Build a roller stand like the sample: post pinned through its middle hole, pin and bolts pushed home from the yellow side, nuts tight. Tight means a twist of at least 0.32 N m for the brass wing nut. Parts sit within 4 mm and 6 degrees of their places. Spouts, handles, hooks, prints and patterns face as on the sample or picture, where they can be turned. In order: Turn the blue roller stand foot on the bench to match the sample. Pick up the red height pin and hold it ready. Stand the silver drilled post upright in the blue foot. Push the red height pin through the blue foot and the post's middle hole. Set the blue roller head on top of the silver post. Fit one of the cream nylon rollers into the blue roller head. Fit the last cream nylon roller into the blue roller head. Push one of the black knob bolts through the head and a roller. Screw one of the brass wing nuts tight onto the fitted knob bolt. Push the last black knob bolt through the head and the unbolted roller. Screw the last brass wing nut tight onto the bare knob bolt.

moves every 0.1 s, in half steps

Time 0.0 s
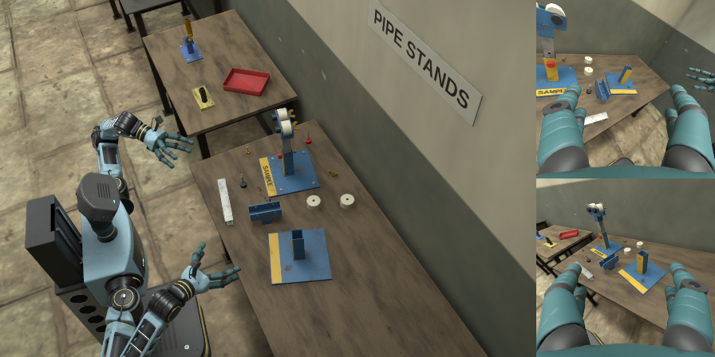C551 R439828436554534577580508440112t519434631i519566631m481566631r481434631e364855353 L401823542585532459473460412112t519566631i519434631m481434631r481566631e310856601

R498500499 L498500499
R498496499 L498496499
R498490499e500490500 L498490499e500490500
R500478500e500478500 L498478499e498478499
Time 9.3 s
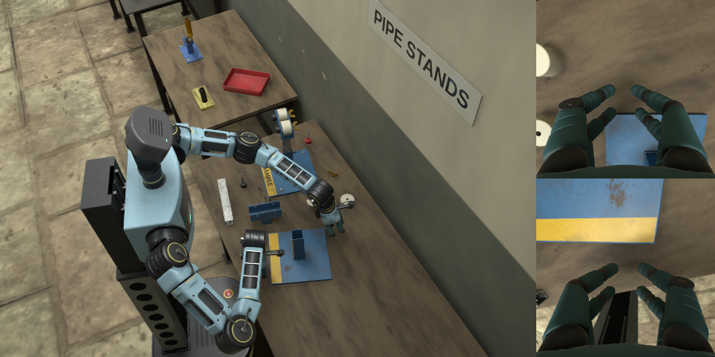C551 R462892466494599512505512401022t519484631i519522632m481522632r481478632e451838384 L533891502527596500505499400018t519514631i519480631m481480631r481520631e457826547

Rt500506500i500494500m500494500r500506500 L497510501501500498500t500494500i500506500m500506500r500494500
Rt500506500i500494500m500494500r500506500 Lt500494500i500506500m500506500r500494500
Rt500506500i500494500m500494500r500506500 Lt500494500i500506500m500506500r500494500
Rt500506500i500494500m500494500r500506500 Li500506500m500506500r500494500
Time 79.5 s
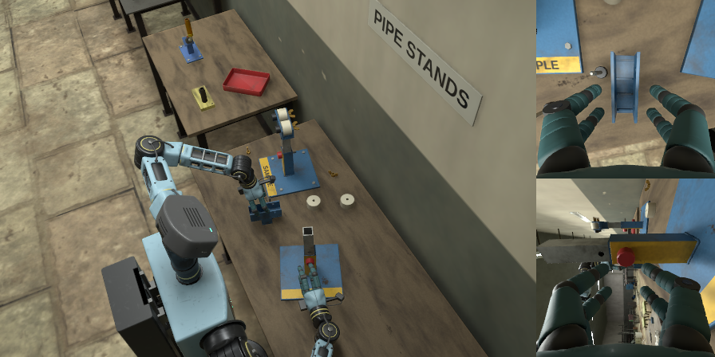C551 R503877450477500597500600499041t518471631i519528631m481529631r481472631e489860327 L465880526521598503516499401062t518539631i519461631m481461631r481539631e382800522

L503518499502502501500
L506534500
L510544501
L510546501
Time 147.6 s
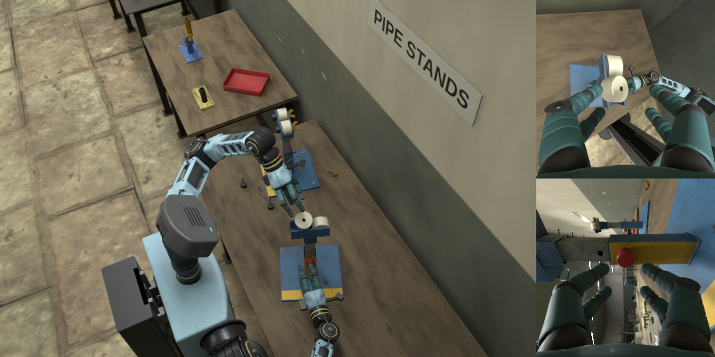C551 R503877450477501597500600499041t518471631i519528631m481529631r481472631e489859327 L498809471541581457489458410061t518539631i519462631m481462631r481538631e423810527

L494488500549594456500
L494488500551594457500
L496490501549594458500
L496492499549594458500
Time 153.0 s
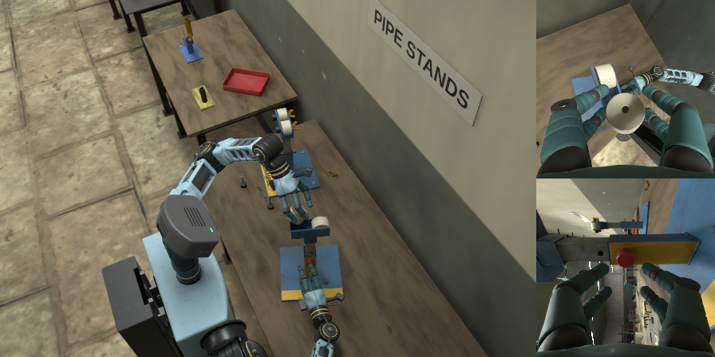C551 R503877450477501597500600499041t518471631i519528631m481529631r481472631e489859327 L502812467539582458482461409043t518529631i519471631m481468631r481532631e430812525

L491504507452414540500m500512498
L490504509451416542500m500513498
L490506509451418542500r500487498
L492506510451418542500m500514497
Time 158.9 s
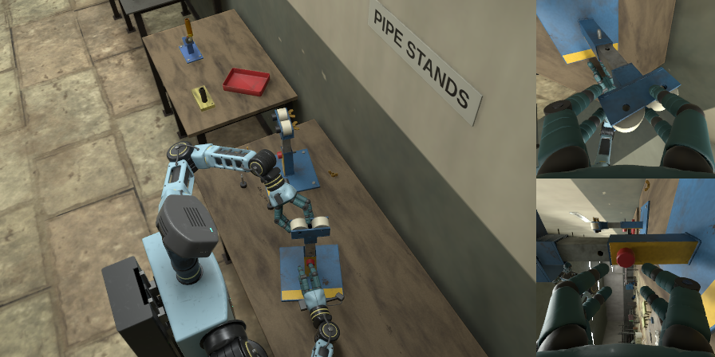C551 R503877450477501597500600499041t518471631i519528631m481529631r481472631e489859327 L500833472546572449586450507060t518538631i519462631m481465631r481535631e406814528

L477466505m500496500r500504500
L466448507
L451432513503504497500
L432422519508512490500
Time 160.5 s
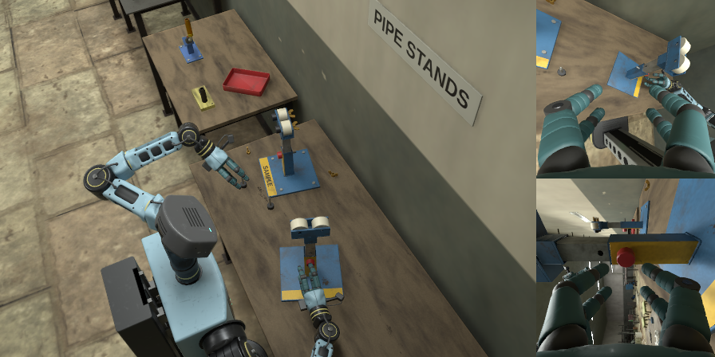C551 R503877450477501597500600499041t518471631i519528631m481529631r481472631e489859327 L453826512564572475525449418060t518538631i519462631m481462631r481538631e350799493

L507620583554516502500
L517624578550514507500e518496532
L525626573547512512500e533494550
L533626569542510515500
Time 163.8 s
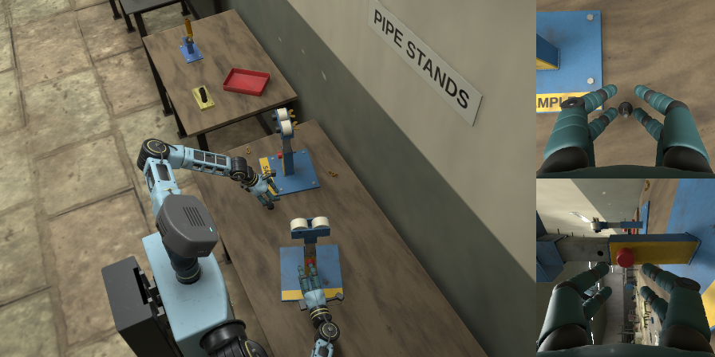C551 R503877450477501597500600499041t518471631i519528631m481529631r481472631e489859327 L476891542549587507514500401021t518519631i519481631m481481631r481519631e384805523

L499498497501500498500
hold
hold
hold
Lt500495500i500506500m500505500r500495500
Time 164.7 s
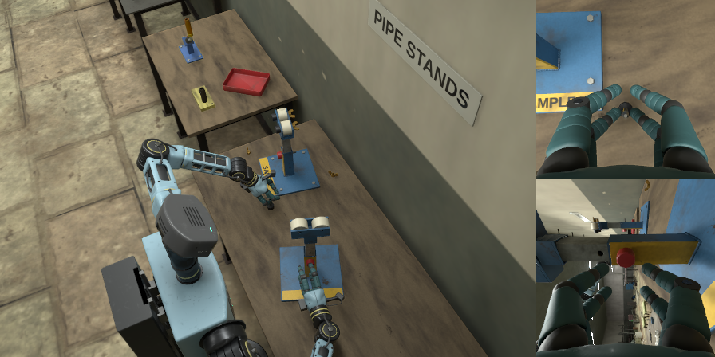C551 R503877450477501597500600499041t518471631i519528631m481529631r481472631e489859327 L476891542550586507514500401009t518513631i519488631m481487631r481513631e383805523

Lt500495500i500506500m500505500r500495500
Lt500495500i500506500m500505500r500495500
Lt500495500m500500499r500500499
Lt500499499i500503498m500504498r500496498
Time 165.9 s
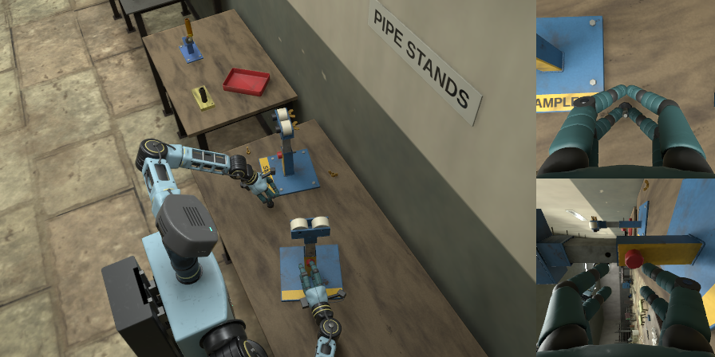C551 R504873450475505597502600495042t518471631i519529631m481529631r481471631e495854325 L476888542550586507515500401000t518508630i519495630m481489631r481510631e382804522

R531388490470486488500 L509380482478490484500e459488477
R533382490472484490500 L519366471466488475500e457492477
R530380492475482493500 L528362457454486469500
R532380494480482495500 L536364447444484466500
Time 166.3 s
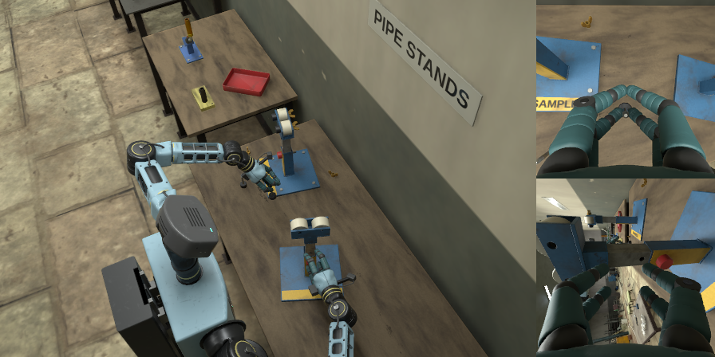C551 R510853449467525591510597478042t518471631i519529631m481529631r481471631e512834323 L479865538560580497520481404000t518508630i519495630m481489631r481510631e374802519

R530380498485480499500 L543370437438484466500
R529378502493480502500 L550374431432486465500
R528380505502480507500 L553380427429488467500
R525380509509480510500 L556384424426492468500
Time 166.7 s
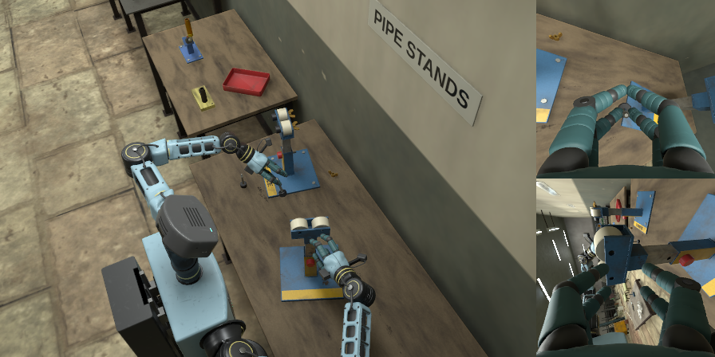C551 R515832449457530585513595473042t518471631i519529631m481529631r481471631e518825328 L487843526575562476521443420000t518508630i519495630m481489631r481511631e372802517

R522382516517480512500 L558388421423494471500
R517384525524480515500 L559390417422498475500
R510394539528482516500 L562392414423502477500
R498408554532484518500 L565394412424506480500
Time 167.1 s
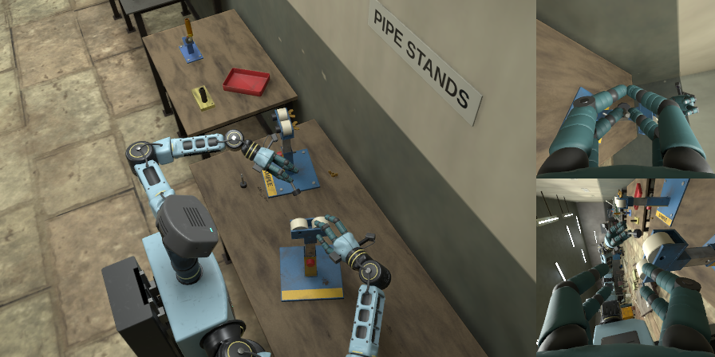C551 R518812453445516582507599485042t518471631i519529631m481529631r481471631e522824339 L497824512583534456512412453000t518508630i519495630m481490631r481511631e376803520

R485434567526488516500 L565398411428508483500
R477460570521492512500 L564404414433510485500
R476480557513496507500 L554420426447510488500i500503499
R480492540508498503500 L539440442461508491500
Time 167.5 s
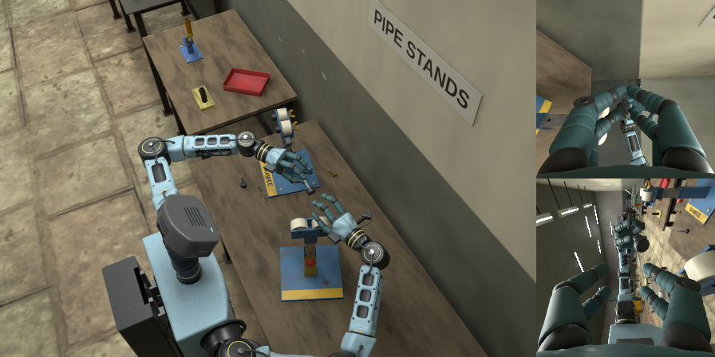C551 R515803465439502579500600498042t518471631i519529631m481529631r481471631e522826353 L508807498582507443502401490000t518508630i519495630m481490631r481511631e386804524

R488496521 L523464464476504496500
hold
hold
hold
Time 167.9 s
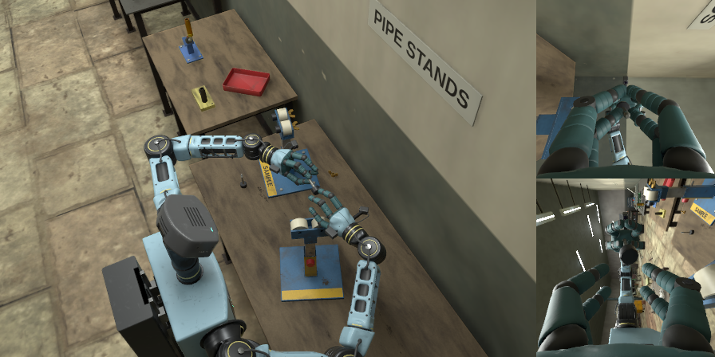C551 R514803468439500579500600500042t518471631i519529631m481529631r481471631e522826356 L511803494581500442500400500000t518508630i519495631m481490631r481511631e389804525

hold
hold
R499500496
R500500494
hold
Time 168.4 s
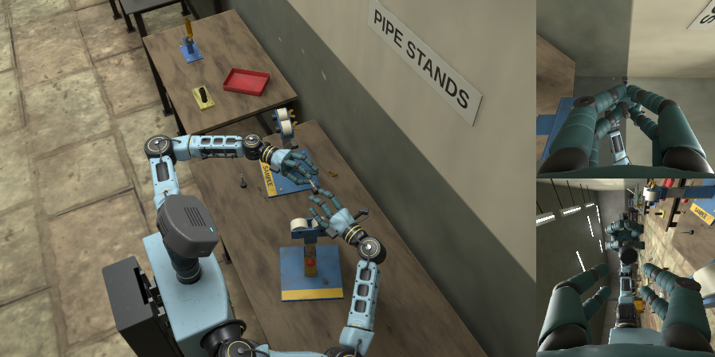C551 R514803468439500579500600500042t518471631i519529631m481529631r481471631e522826355 L511803494581500442500400500000t518508630i519495631m481490631r481511631e389804525

hold
hold
hold
R497502501503500503500
R495506507508498507500
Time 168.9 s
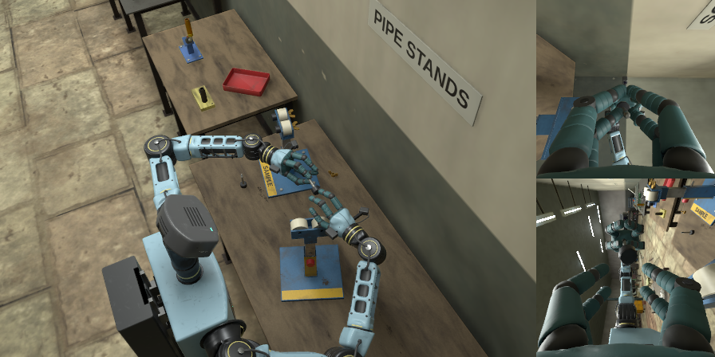C551 R514803468439499579499600501042t518471631i519529631m481529631r481471631e522826355 L511803494581500442500400500000t518508630i519495631m481490631r481511631e389804525

R494510517513496511500
R492512523515496512500
R490508524512498508500
R488502521509500505500
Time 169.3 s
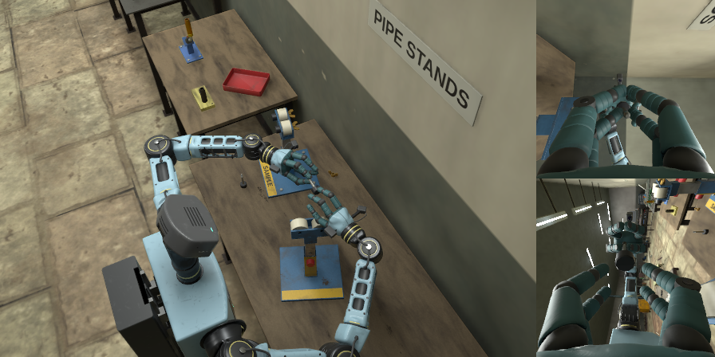C551 R513805472437490577493599508042t518471631i519529631m481529631r481471631e520831360 L511803494581500442500400500000t518508630i519495631m481490631r481511631e389804525

R490498516
R492498510502500501500
R494498504
hold
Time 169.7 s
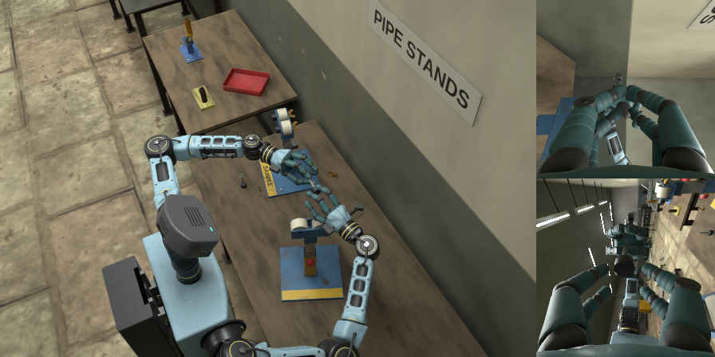C551 R512805474437488577493599509042t518471631i519529631m481529631r481471631e519832363 L511803494581500442500400500000t518508630i519495631m481490631r481511631e389804525

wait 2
Rt500506500i500495500m500494500r500506500
Rt500512500i500489500m500488500r500512500
Rt500512500i500489500m500488500r500512500
Rt500512500i500489500m500488500r500512500
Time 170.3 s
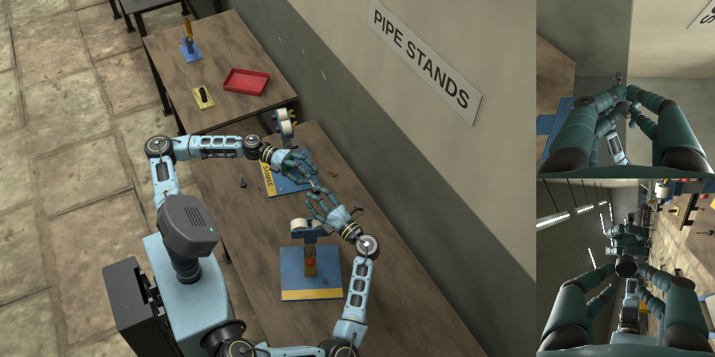C551 R512805474437488577493599509026t518480631i519522631m481520631r481480631e519831363 L511803494581500442500400500000t518508630i519495631m481490631r481511631e389804525

Rt500505498i500493498m500493498r500507498
Rt500515492i500474488m500479489r500522489
Rt500525486i500459476m500467478r500533478
Rt500529484i500456471m500468476r500532476
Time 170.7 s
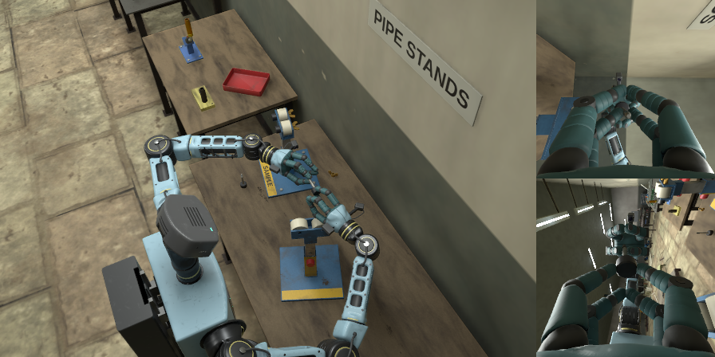C551 R512805474437488577493599509023t518482630i519521631m481506627r481494627e519831363 L511803494581500442500400500000t518508630i519495631m481490631r481511631e389804525

Rt500530484i500456471m500472479r500528479
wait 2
Lt500499500i500502499m500504499r500495498
Lt500503501i500496500m500500499r500500499
Lt500508501i500490501m500495500r500505500
Lt500509501i500489501m500493500r500506500
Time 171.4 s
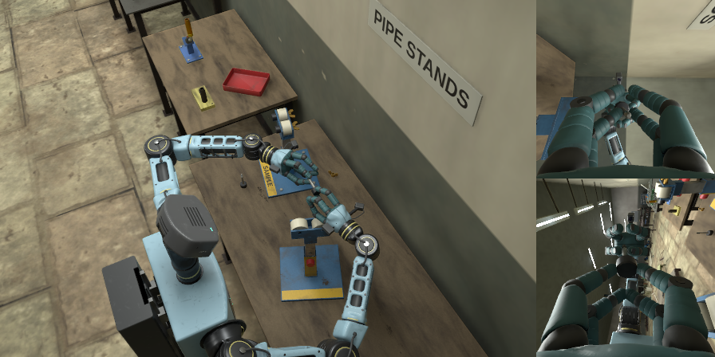C551 R512805474437488577493599509022t518483630i519521631m481505626r481495626e519831363 L511803494581500442500400500008t518513631i519489631m481487631r481513631e389804525

Li500491500r500506500
Lt500503500r500503500
hold
hold
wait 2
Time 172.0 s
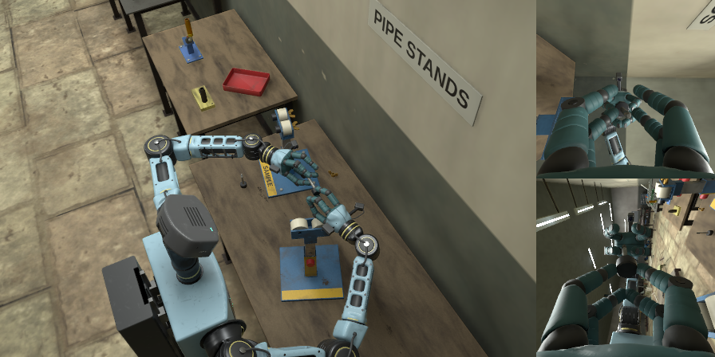C551 R512805474437488577493599509022t518483630i519521631m481505626r481495626e519831363 L511803494581500442500400500019t518517631i519482631m481482631r481517631e389804525

R518502498500502500500 L494496506
R537506496498506499500 L486496521
R564520482494510498500e508488490 L482496540503504499500
R579534462493516495500e509492467 L481500553504512499500
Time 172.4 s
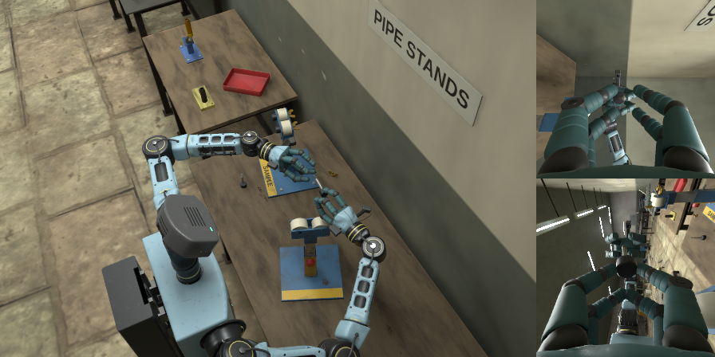C551 R519807473440490580494600507022t518483630i519521631m481505626r481495626e519831362 L509803499580500441500400500019t518517631i519482631m481482631r481517631e388804525

R576548433491520495500e505504432 L493512550508526501500
R562556407491522497500e498516404 L510528539512540502500
R538562391491522497500e487522379 L526548517515554501500
R518566381491522497500 L534562499513560500500
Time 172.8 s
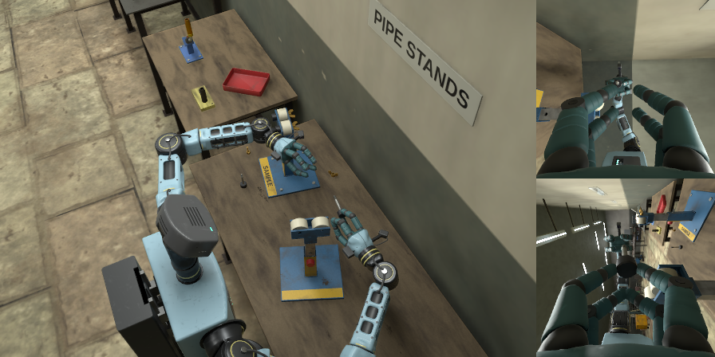C551 R530817458451496587497600503022t518483630i519521631m481505626r481495626e519832347 L510808505563505423499400493019t518517631i519482631m481482631r481517631e398804527

R496566380489522494500 L536574477508564503500e652508507
R476562381489522494500 L532584458501566503500e658514490
R448558395491520495500 L523590434497566503500
R427550413491518497500 L516594417492562504500
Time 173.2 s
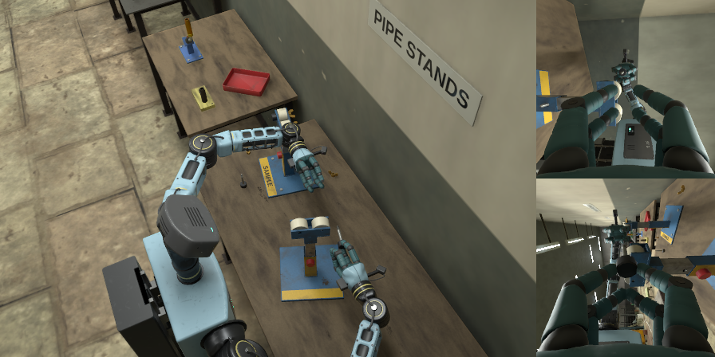C551 R526828439464503593500600497022t518483630i519521631m481505626r481495626e512834323 L515823497529506405498400493019t518517631i519482631m481482631r481517631e424806527

R418536450492514497500t500529485i500456470 L508582403490552505500
R422522487494510498500 L503566401488540504500
R446510515 L499542417492524504500
R469504527 L500520441496512501500
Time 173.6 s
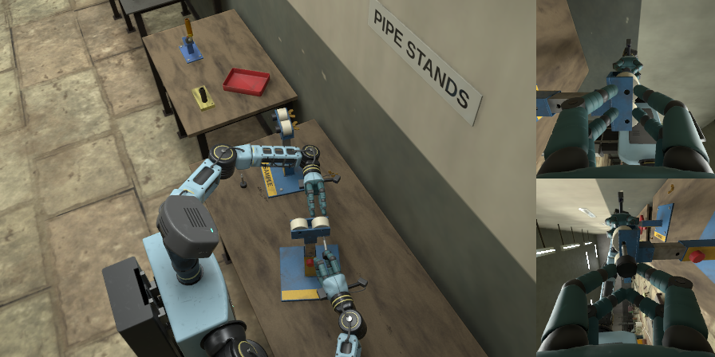C551 R515832437470506595500600494022t518483630i519520631m481505626r481495626e505832312 L516834481507500400500400500019t518517631i519482631m481482631r481517631e439813521

R486500523500500500500 L499506466
hold
hold
hold
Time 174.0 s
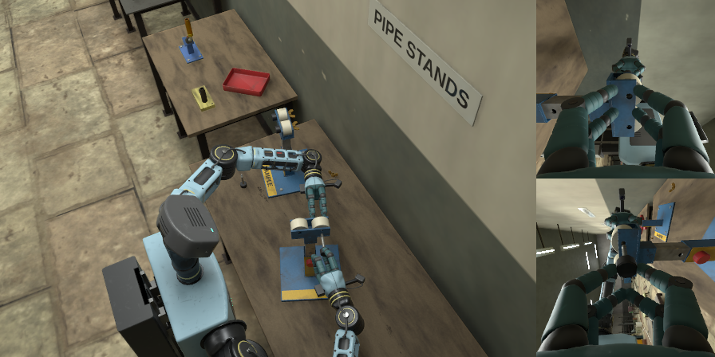C551 R514832439470506595500600494022t518483630i519520631m481505626r481495626e507833314 L516834479506500400499400500019t518517631i519482631m481482631r481517631e439814521

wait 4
R498500499
hold
hold
R499498502 Lt500494500i500505500m500505500r500495500
R498498506 L497500497
R497500508 L498500495t500494500m500505500r500494500
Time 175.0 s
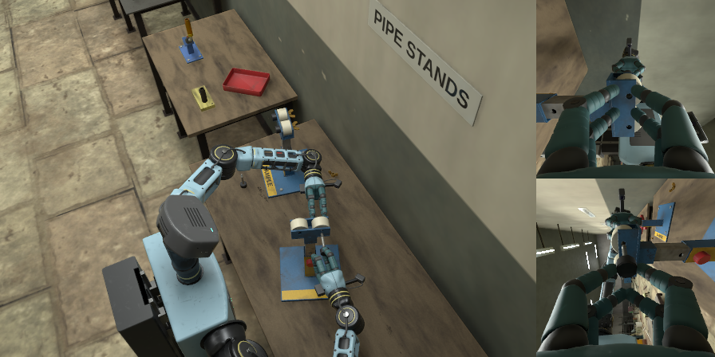C551 R514832440470506595500600494022t518483630i519520631m481505626r481495626e507833314 L516834479506500400499400500012t518513631i519485631m481485631r481514631e439814521

R497500508 L498500495t500494500i500505500m500505500r500494500
R499500508 L498498493t500494500i500505500m500505500r500494500
L496498492501500503500t500494500i500505500m500505500r500494500
R498498506 Li500505500m500505500r500495500
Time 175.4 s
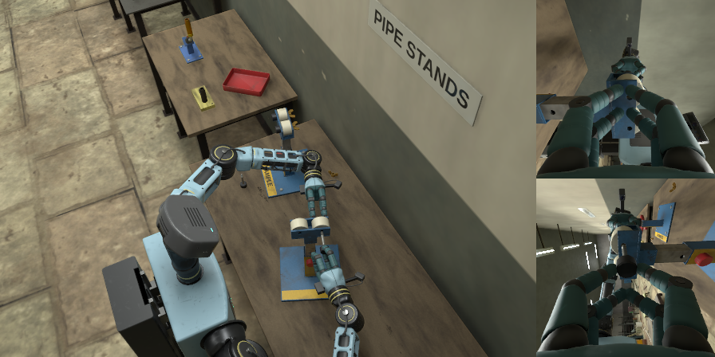C551 R514832441470506595500600494022t518483630i519520631m481505626r481495626e508833316 L516834478506500400500400500000t518506631i519490631m481491631r481508631e439814521

R497498503 L498500495i500505500m500505500
Rt500528486i500455469 Lt500498499i500502499m500502499r500498499
R498500499500502500500 Lt500495498i500505498m500506498r500493497
Lt500496498
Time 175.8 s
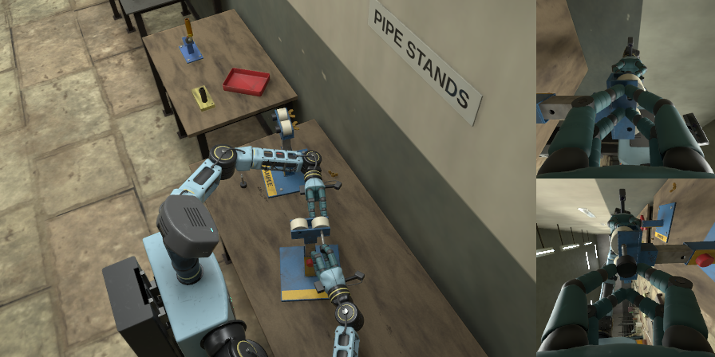C551 R514832442470506595500600494022t518483630i519520631m481505626r481495626e508834316 L516834477506501400500400499000t518505631i519492631m481493631r481506631e439814521

Lt500496498i500506497
Lm500505497
R498498499
R498498499503500499500 Li500505498
L497498497m500505498
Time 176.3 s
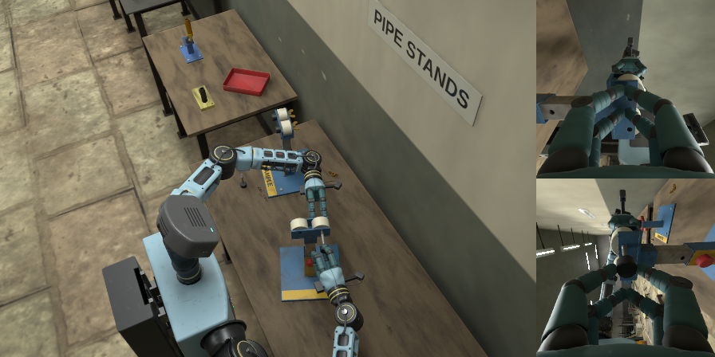C551 R514832442471506595500600494022t518483630i519520631m481505626r481495626e508834316 L516834477506501400500400499000t518504631i519492631m481493631r481505631e439814521

hold
R497500497502498501500 Lt500497499
Lr500495498
Li500504498m500505498
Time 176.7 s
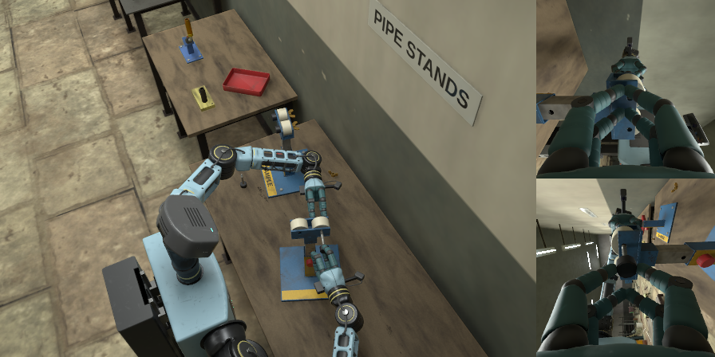C551 R514832442470505595500600495022t518483630i519520631m481505626r481495626e507834316 L516834477506501400500400499000t518505631i519492631m481493631r481505631e439814521

R498498499 Lt500497498
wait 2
L499498497t500498499
R499498502
R498498506 Lm500504498
R498498512 Lr500496498
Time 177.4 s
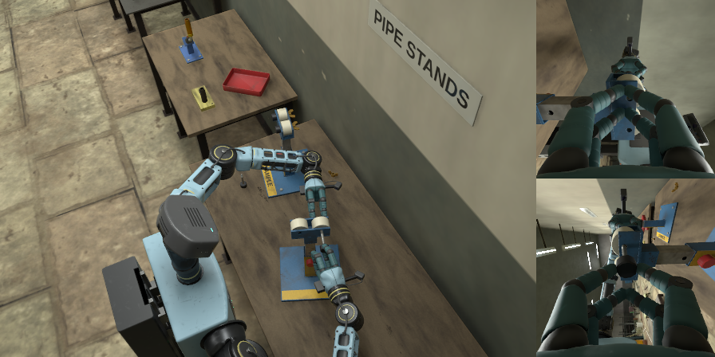C551 R514832442470505595500600495022t518483630i519520631m481505626r481495626e508835317 L516834477506501400500400499000t518505631i519492631m481492631r481505631e439814521

R496498518 L499498497
R496498522 L499498496
R496498522 L499498491t500493496i500511494m500512494r500489494
R498500518 Lt500482489i500527483m500528482r500473482
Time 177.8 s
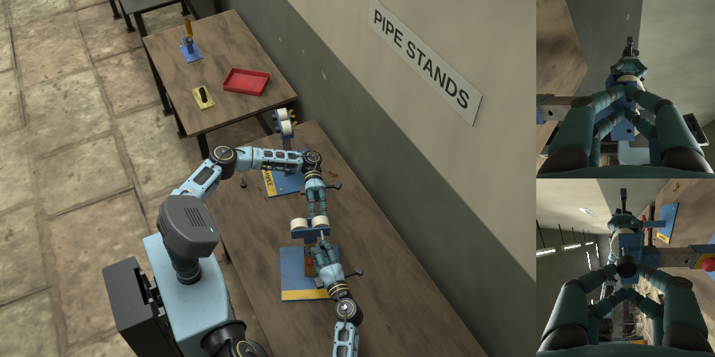C551 R514832445470505595500600495022t518483630i519520631m481505626r481495626e509835319 L516834477506501400500400499000t518504630i519492630m481493631r481505631e439814521

Lt500473481i500538469m500539468r500462467
L498500493t500473481i500539468m500539467r500462466
R497498501
Lr500462467
Lm500539468
hold
R497498503
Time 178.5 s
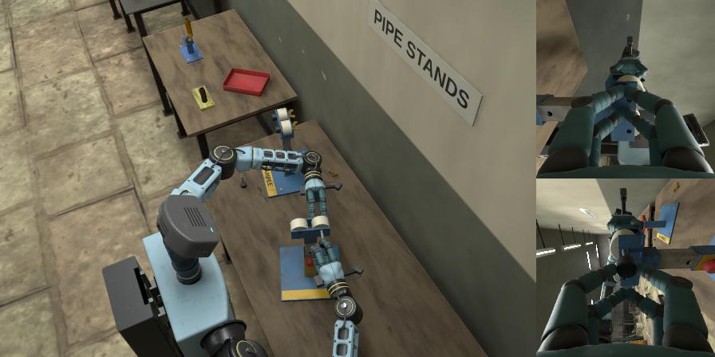C551 R514832447470505595500600495022t518483630i519520631m481505626r481495626e510835320 L516834476506501400500400499000t518503629i519494630m481494630r481504630e439814521

R495498507500502500500 Lt500476483i500536471m500536471r500464470
R495498513 Lt500482488i500529480m500529479r500471479
R495498520 L498498493t500488493i500521488m500521487r500479487
R495498526 Lt501494497i500512494m500512493r500488493
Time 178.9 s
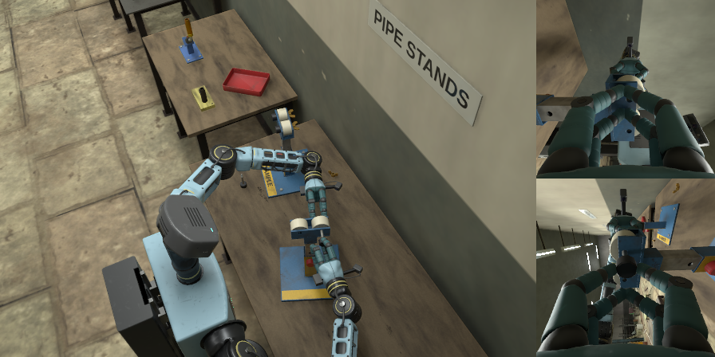C551 R513832448471505596500600495022t518483630i519520631m481505626r481495626e510835322 L516834476506501400500400499000t518503629i519493630m481494630r481504630e439814521

R496498530 L499498491t500501500i500501499m500502499r500499499
R495498532i499455468 Lt500501500i500500499m500500499r500500499
R496498530 Lt500495497i500508495m500509495r500492495
R495498526 Lt500483490i500525484m500525484r500475483
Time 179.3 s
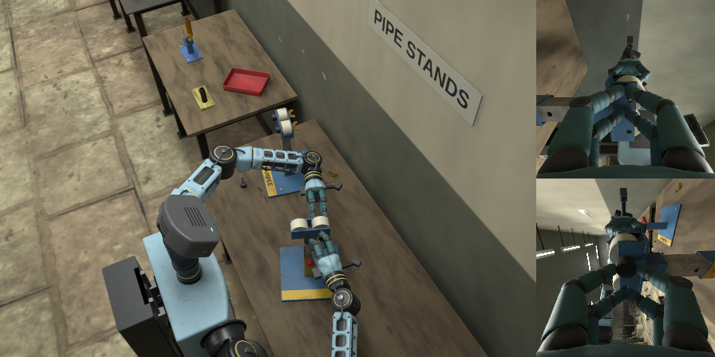C551 R513832453471505596500600495022t518483630i519520631m481505626r481495626e512836326 L516834476506501400500400499000t518505629i519492629m481493630r481505629e439814521

R496498522 Lt500474482i500537470m500537470r500463469
R497498516 Lt500474482i500537470m500538469r500463468
Lt500502502i500498502m500499502r500502502
Lt500502503
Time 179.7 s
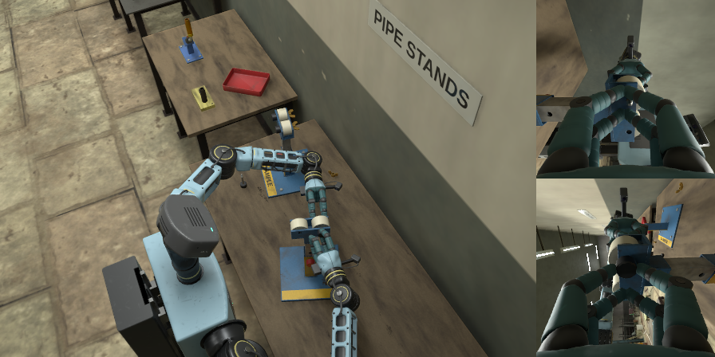C551 R513832456471505596500600495021t518483630i519520631m481505626r481495626e513836328 L516834476506501400500400499000t518503629i519493629m481494629r481504629e439814521

Li500499502r500501502
Li500502501m500502501
L498500489498502499500
Lt500499500i500502500m500503500r500499500
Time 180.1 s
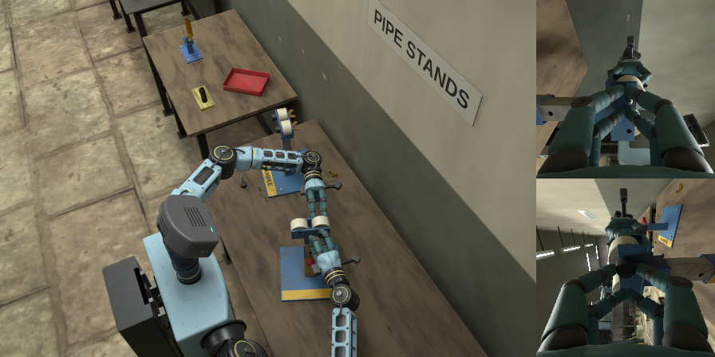C551 R513832456471505596500600495021t518483630i519520631m481505626r481495626e513836328 L516834477506501400500400499000t518505631i519492631m481493631r481506631e439814521

Lt500487493i500519490m500518490r500481490
L498498489t500477485i500533477m500532477r500467476
R497498501 L498498495t500472479i500540466m500539466r500460465
R498498499 L498498499t500473480i500539467m500538467r500461466
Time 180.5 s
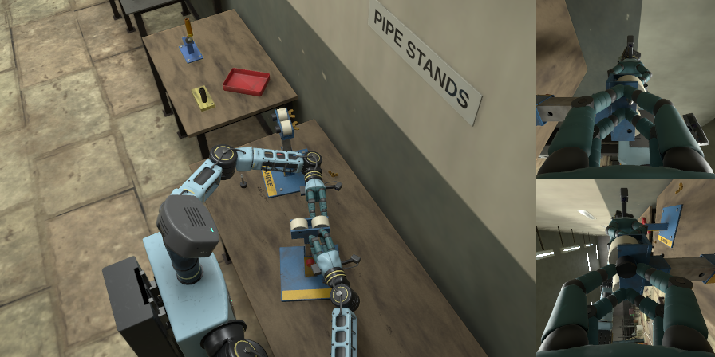C551 R513832456471505596500600495022t518482630i519520631m481505626r481495626e513836328 L516834476506500400500400500000t518502629i519493630m481495630r481504630e439814521

Rt501528487i499456468 L497498501t501474481r500462467
Ri499456468
Ri499456468
Ri499456468
hold
